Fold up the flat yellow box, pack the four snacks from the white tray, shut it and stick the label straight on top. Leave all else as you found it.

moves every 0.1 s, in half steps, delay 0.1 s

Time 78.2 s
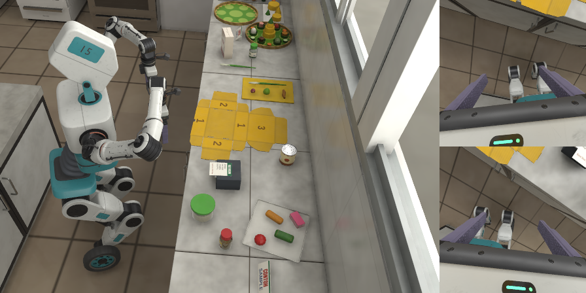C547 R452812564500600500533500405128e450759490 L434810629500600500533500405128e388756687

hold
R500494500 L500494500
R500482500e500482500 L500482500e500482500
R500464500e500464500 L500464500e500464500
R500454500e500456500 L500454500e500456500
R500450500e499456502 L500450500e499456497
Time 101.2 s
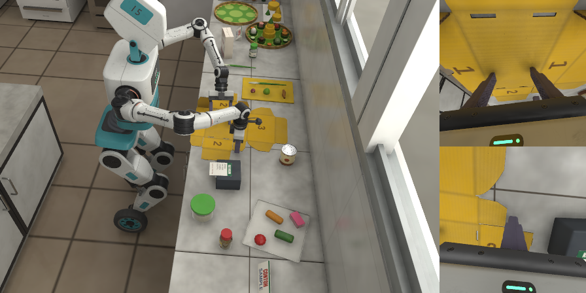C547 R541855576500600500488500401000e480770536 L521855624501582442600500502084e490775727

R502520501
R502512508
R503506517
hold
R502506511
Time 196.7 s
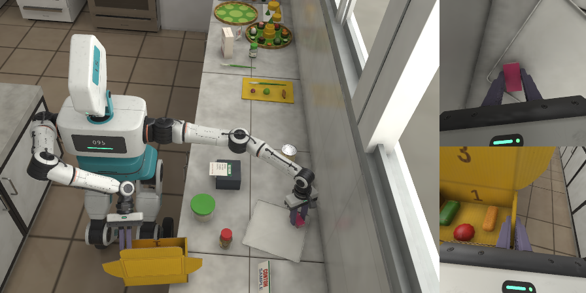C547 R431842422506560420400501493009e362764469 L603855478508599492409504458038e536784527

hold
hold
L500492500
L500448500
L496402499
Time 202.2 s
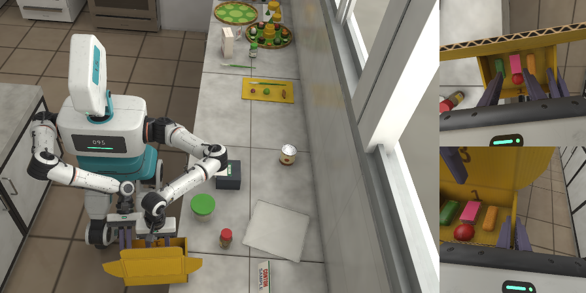C547 R431842422506560420400501493009e362763470 L463822420501599489400500492049e511763484

hold
L500498500500500500497
L506474509500500500496
R497496501 L511440519499498502500
R474478502 L511420524501486517500
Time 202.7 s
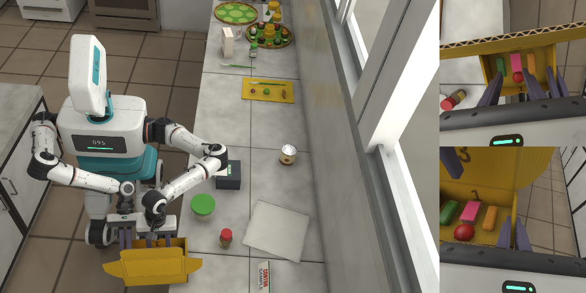C547 R431843422506560420400501493009e362763470 L464818421501599489400500492049e512763484

R446458502498504496500 L509416523504470537497
R426454503 L499416516511458553500e532500538
R420458509501504498500 L489416509515450563497e526504529
R416464511500506500500 L478418500523450566500e518510519
R413470512498506499500 L471422493529452568497e510512507
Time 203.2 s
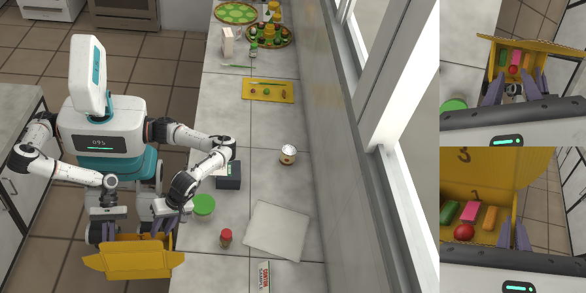C547 R414833424505560420400501495009e348755469 L464795426462592491418462457039e519761494

R413472512498506499500 L465424488538456566500e503514499
R413472512501506498500 L463422487542460567500e502516494
R413472512501506498500 L460424485548464565500
R412472513498506499500 L456430483553470564500
R413472512498506499500 L445442475556478564500e488552468
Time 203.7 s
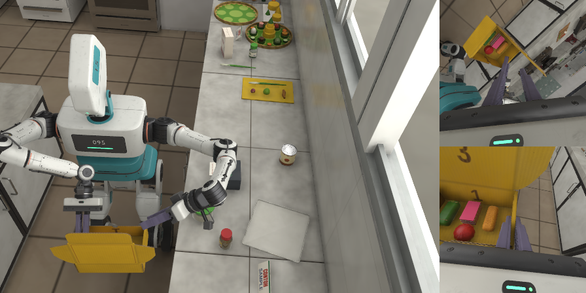C547 R387824428501559420400501500009e323745475 L452772421413550498477456413036e520767492

R415472513 L435454468559484563497e482576459
R428476510499504497500 L428472464558490560497e476588457
R444482508498506499500 L426484463554496556500
R461488505 L437492465538498537497e460568459
R477490502 L450494471514500514500e460544466
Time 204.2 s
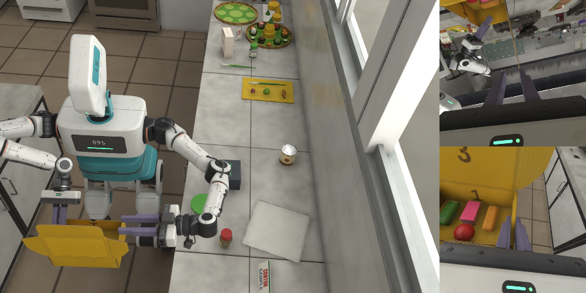C547 R370819430498559420400501503009e307743483 L436765413400504503497497400033e514783483

R489494502 L470496484e474516478
L489498495
hold
hold
hold
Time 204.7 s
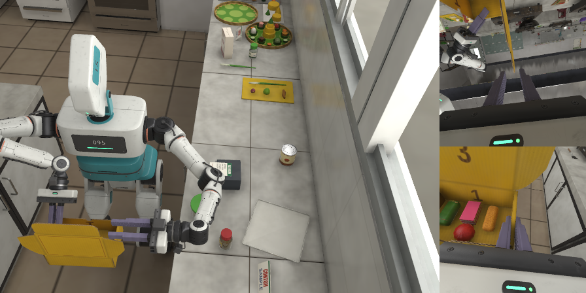C547 R368818430498559420400501503009e304742485 L431764410400501503497500400033e508789478

hold
hold
L499500502
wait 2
L502500501
R500498500
B498500500
B490500500
B478500500
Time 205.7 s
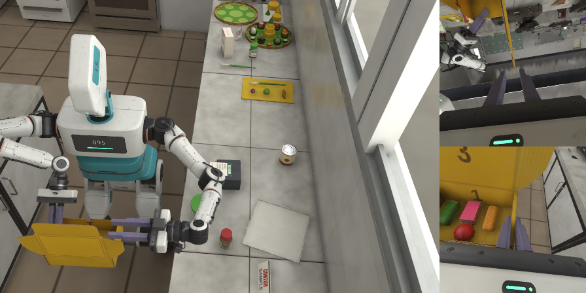C547 R368819430498559420400501503009e304742485 L431764410400501503497499400033e509789479

B466500500
B455500500
B447500500
B441500500
B438500500
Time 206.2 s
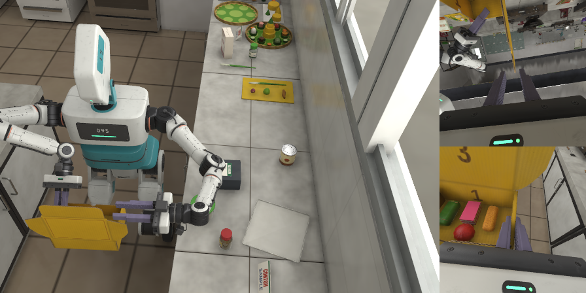C547 R369819450498559420400501503009e304742505 L431764430400501503497499400033e509789498

B437500500
B440500500
B445500500
B452500500
B461500500
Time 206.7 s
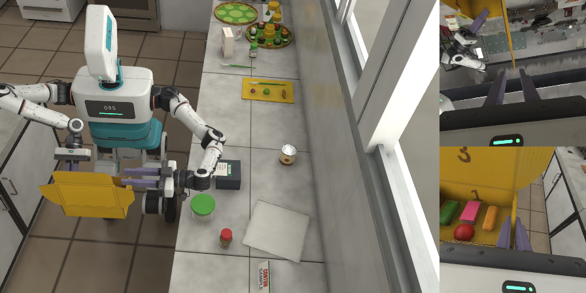C547 R369818484498559419400501503009e305742538 L432764464400501503497499400033e510789532

B473500500
B485500500
B496500501
B500500505
B500500512
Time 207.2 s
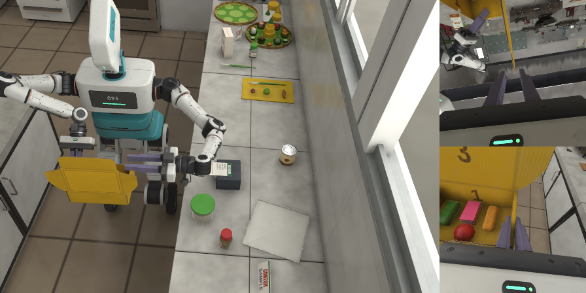C547 R370818497498559419400501503009e305742551 L432764477400501502498499400033e510789545

B498500520
B497500527
R503498499 L502500501 B496500533
B495500539
L502500501 B495500545
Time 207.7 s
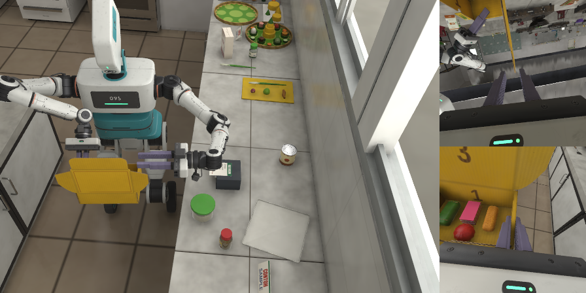C547 R380819495505559420400501495009e311742544 L444764480400501494506499400033e516789555

B494500551
R502498501 B494500556
L502500501 B493499561
R502498501 B493499566
B493500570
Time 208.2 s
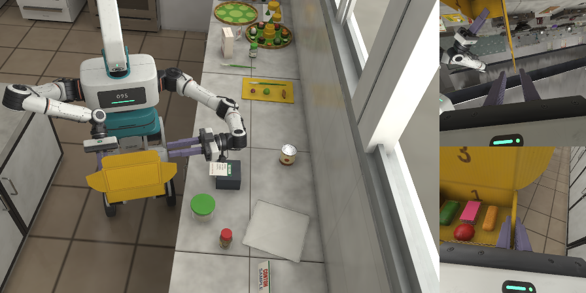C547 R405818497521559422403501475009e328742531 L471764495403501474526499403033e526789583

B493500573
B492499576
L499498502 B491499579
B491499581
R502498501501498496500 B492500583
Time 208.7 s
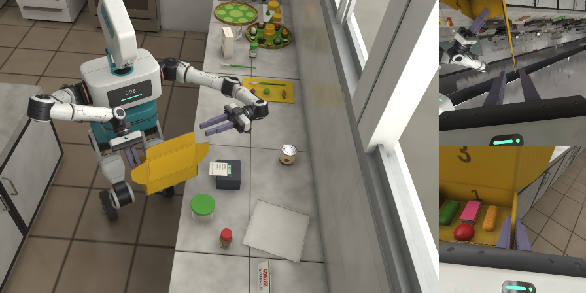C547 R438819507542559431414501449009e355742518 L502764524415501448552499415033e530789624

B492500583
B491499583
L499500502 B491499583
B491499582
B492499581
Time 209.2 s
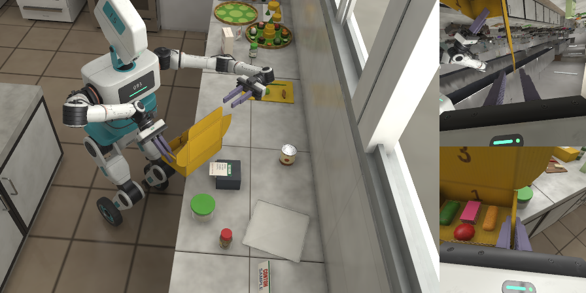C547 R471819530562559449435502424009e387743513 L526764566435501424576499435033e521789669

B492499579
B492500576
B492500572
R499498502501500498500 B493500569
B494499565
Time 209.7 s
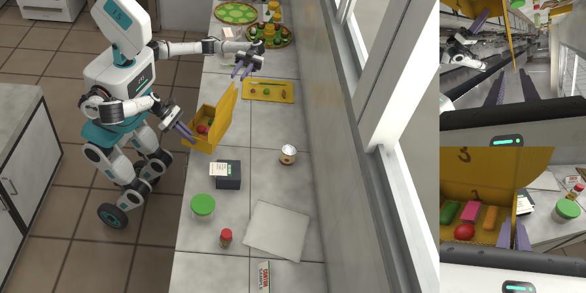C547 R493819559574559469460501408009e418743519 L535764609460501408592499460033e500789707

L499500497 B494499560
R498498499 B494500555
B495500549
B495500544
B496500538
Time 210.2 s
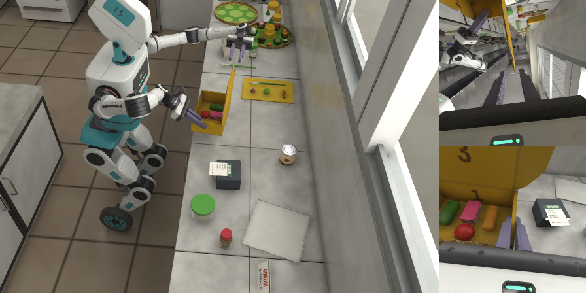C547 R503819584579559486482501402009e439742528 L533764643482501402598499482033e478789730

B497500531
R500498500 B498500524
L499500497 B498500518
R499498497 L501500496 B499500511
B499500505
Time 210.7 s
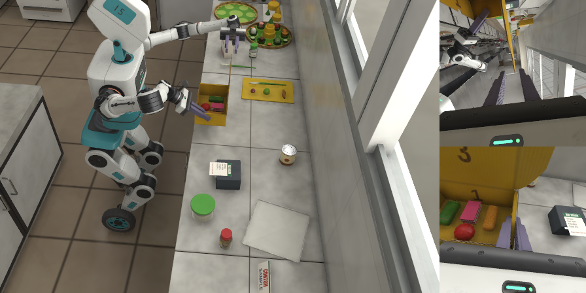C547 R507819597580559495493501400009e449742535 L530764659493501400600499493033e465789740

L501500498
R500498500503502499500
hold
hold
R499498502
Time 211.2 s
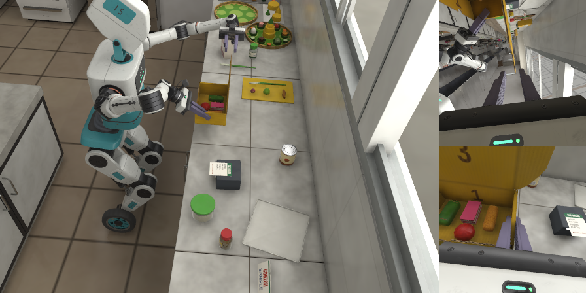C547 R507819598580559495493502400009e450742535 L529764660494501400600499494033e464789740

hold
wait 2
L499498466e509512487
L498498434499500502500e515526474
L498498427e519528467
L494498441498500492475e513534470
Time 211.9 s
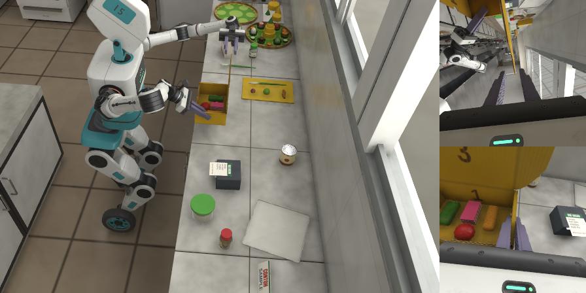C547 R507818598580559495493501400009e450742535 L529764653494500400600500494033e466792737

L478502468496500456500e502548482
L464508493495498417500e487554501
L462514503493498399500e481546511
L463518504493502395500
L470526502495502396500
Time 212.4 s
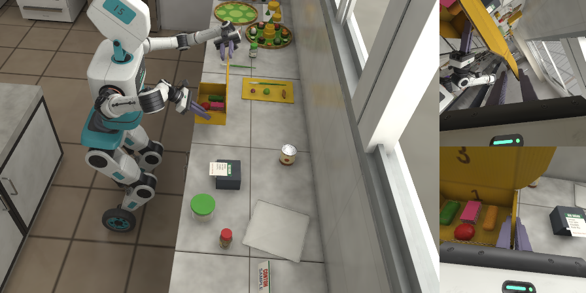C547 R507818598580559495493501400009e450742535 L523765645495500400586450496017e465803735

L476532501495500396500
L483536501496500394500
R499496502 L490540501495500393497
L498542499495500393500e492536483
L504540498496500394500e496530481
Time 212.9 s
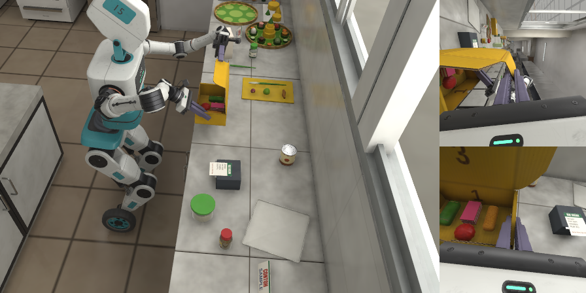C547 R507819598580560494492501400009e450742536 L517774645495499400505400500008e461816733

L510538499496500394500e501528474
L514532500496500408500e503522473
L506510499499500483500e502502494
L493486500505500561511e499484519
L486470503508500597500e499472531
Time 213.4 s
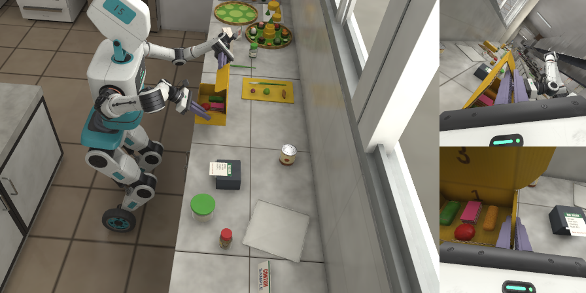C547 R507819598580560494492501400009e450742536 L519782645494499400439421504006e460822728

L489464505507500598517e500468529
L496466507504500587500
L502472508505500575507
L506474509504502570500
L507474514503500564500
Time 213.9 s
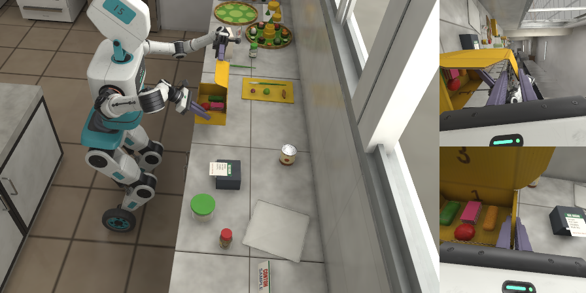C547 R507819598580559495493501400009e450742535 L517774646494500400518402499027e461814734

L508482549503500545500
L507490577502500526500
L506494557499500512500
L502498518
hold
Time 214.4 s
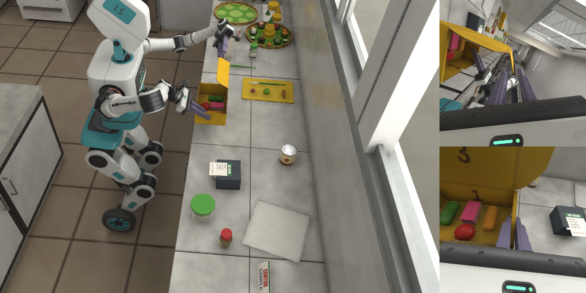C547 R507819598580559495493501400009e450742535 L519769659494500400552415497027e460808739

hold
hold
hold
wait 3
R527516511 L512516522519504457500
R553536518 L523532544539508416500e525440495
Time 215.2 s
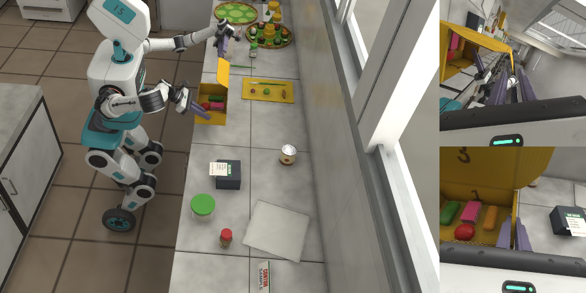C547 R507819598580559495493502400009e450742535 L519770659494502400549413495027e460808739

R562550519 L534538547546516403500e534426484
R553552518501500498500 L538542540546526403503e534426475
R540560515 L544544527546536406500
R529566510 L550546522547544409500
R516562506503500499500 L551546517548552414500
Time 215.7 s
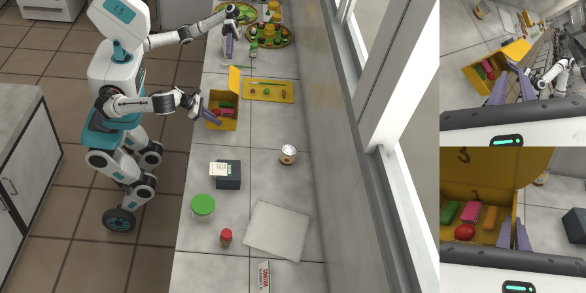C547 R521834603580559494492501400009e460752543 L530781670494548413459419459030e469790732

R505548503 L551544517546560420500
R499534502 L549544516545566429500
R499522502 L547546512545568436500
R498516499 L538552504542566444500
R500510500 L531558497537562455500
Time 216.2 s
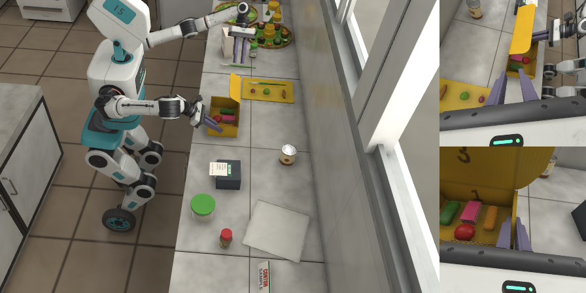C547 R523845603580559494492501400009e465761546 L543794674495582444403483484030e476767711

R500506500 L524552492525542473500
L512536489512516489500
L504518493
R499500502
hold
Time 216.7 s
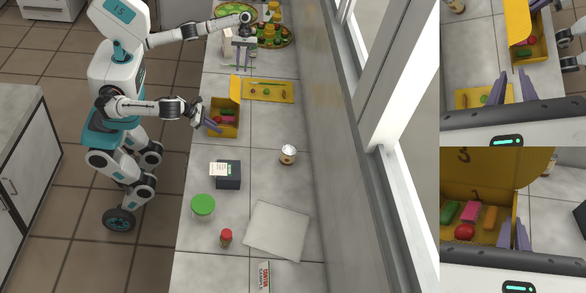C547 R523846603580559494492501400009e465762546 L546804673497591458400500507030e478768704

hold
R500500500500500500521
hold
hold
hold
hold
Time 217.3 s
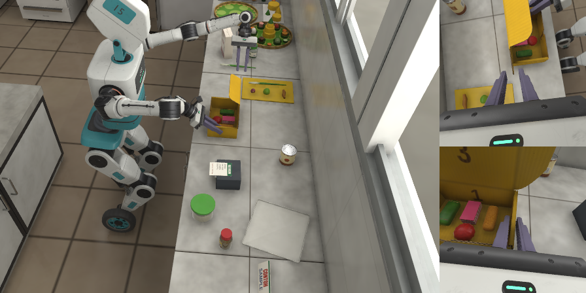C547 R523846603580559494492501400027e465762546 L546803672497591458400500507030e478768704

hold
hold
R486482500
R468458498
R469442489511504505500e469456467
R479438481526510512500 L500500500
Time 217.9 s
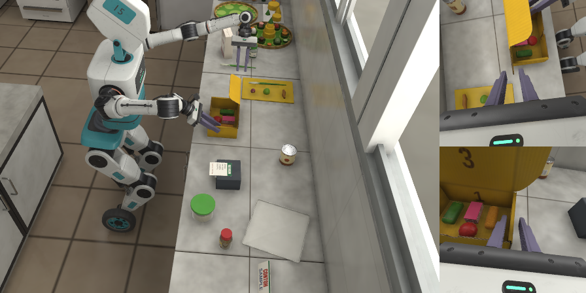C547 R518840603580560495492502400030e464759545 L546803672497591458400500507030e478768704

R494442469545522523500
R509446461562532534500
R519448457569540541500
R523448458568544546500
R527448463563548549500
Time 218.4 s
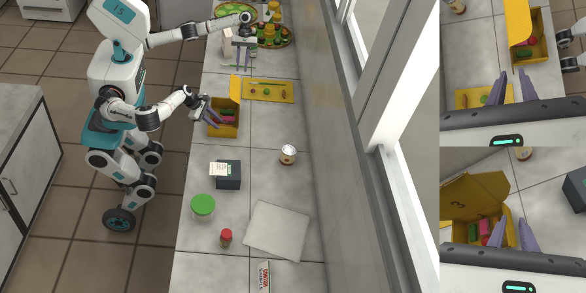C547 R519825593561579511459543419030e447754522 L546803672497591458400500507030e478768704

R531448468557550555500
R536450478549552557500
R541452489543552558500
R541458496535548555500
R538464497525542548500
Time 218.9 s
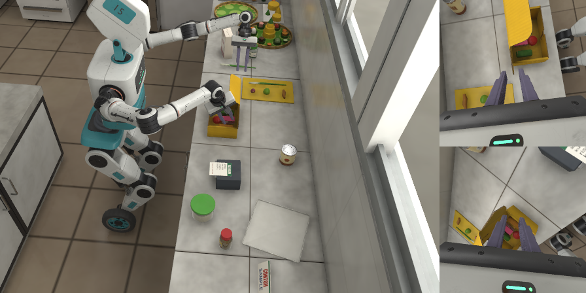C547 R529811587526591532410535474030e448756522 L546803672497591458400500507030e478768704

R537466496520538545500
R536476500514532536500
R538490504508522524500
R538500508506516516500 L498504499
R525524517503510509500 L499528487
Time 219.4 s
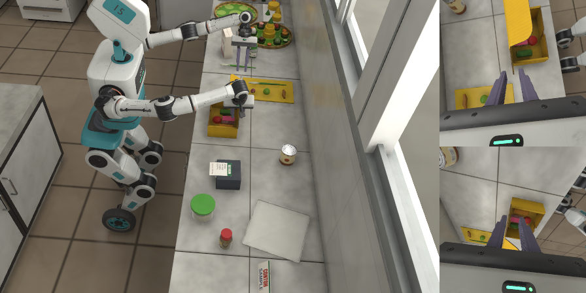C547 R539805587504591542400502504030e463758543 L546803672497591458400500507030e478768704

R513548523 L501556474497500501500
R507554522 L500560471
R503546517 L499548476
R501526510 L500526486
R501510506 L499510494
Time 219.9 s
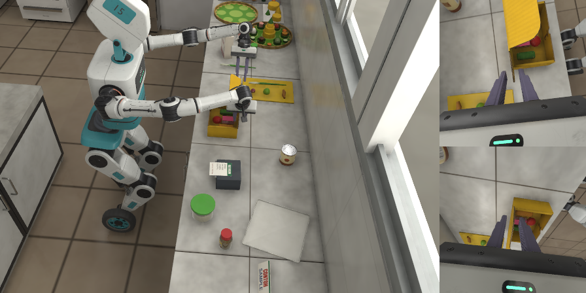C547 R541816593502591542400500507030e467764549 L546816666497590458400500507030e478779708

Le498496506
hold
hold
hold
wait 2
L501498503
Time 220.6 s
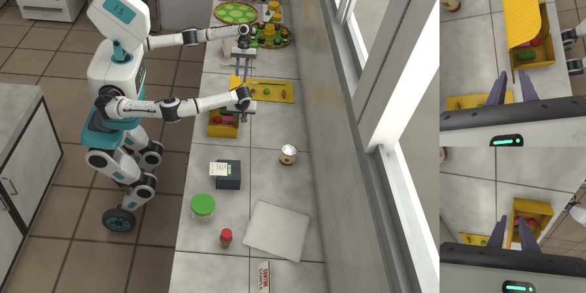C547 R541816593503591542400500507030e467765548 L546816666497590457400500507030e478779709

hold
hold
hold
R496500499500516500470 L496500499500486500471
R489500502500534500500e470474444 L489500498500468500500
R481498504500552500500 L482500498500448500500
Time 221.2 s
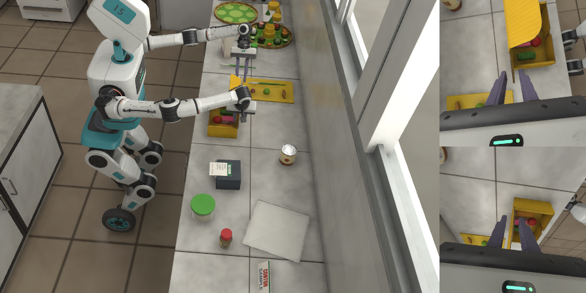C547 R541816593505591542401500511030e466764546 L546816666499590457400500503030e478781711

R476498508500564500500 L476500496500436500500e467534582
R475500512500572500500e453446459 L472500491499428502500e468518573
R474500517500580500500e457430488 L471500486498420503500
R477500521502586501500e466424516 L473500482499414502500
R478500526501586498500 L474502478498416499500
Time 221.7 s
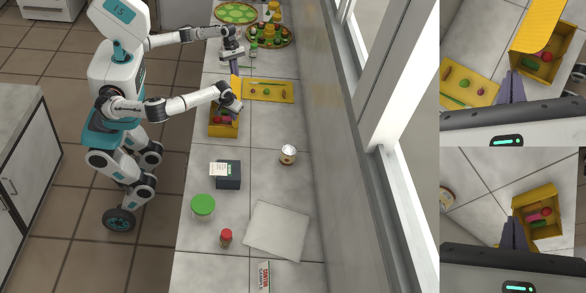C547 R535816596529590531425501567002e453750533 L540816665525590465417501444002e471789730

R479502527501582496500 L477502477497418498500
R479506527503578492500 L476506474494424494500
R479508527506572484500 L476508474493428486500
R477512523506562477500 L476512479490438479500
R476516515504540469500e477456581 L474518488490462472500
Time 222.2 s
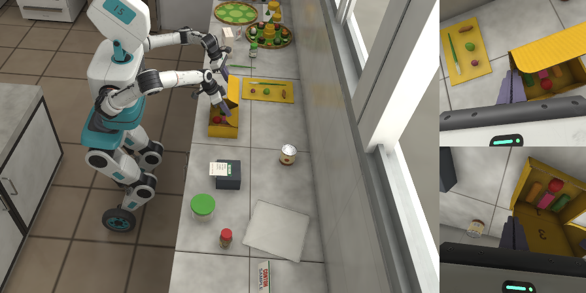C547 R530817603551586503492501600002e447729552 L534817658550586491479502402002e472790727

R472522506500518464500e487480544 L473522497493486464500
R471526500497504462500e509506516 L473526501495498461500
R475528498496498463500e536532493 L474528502498502460500
R481530499496498463500e557554487 L478532504498502460500
R484526502498498467500e558562496 L482528505498502467500
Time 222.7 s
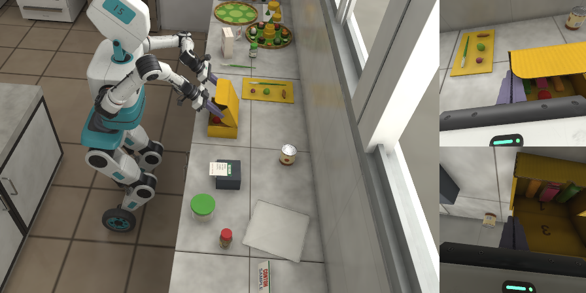C547 R522823605578563494508500600002e447726563 L526823657578563495495499400002e467799733

R491514503499500483500e533538498 L491516503499502483500
Re508510498 L497506501
hold
hold
hold
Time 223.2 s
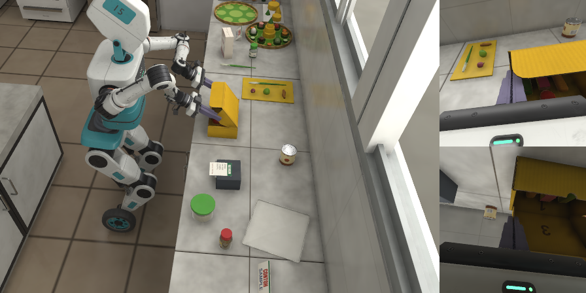C547 R520826605587550494507500600002e455735563 L524826657587550494493500400002e464804736

L500504500500500500520
hold
hold
L501502498
hold
hold
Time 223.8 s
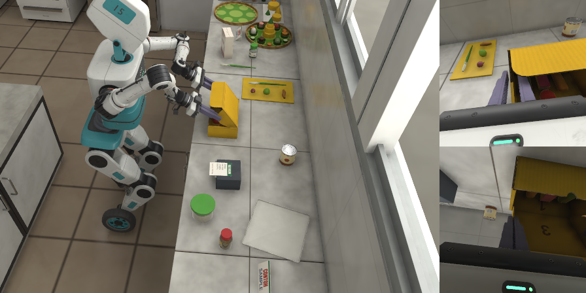C547 R520826605586550494507500600002e455735562 L524827657587550494493500400022e464804736

L502500501499500502500
L487504501499500512500
L467512502501500524500
L454514501503502531500
L453516502504502534500e509482494
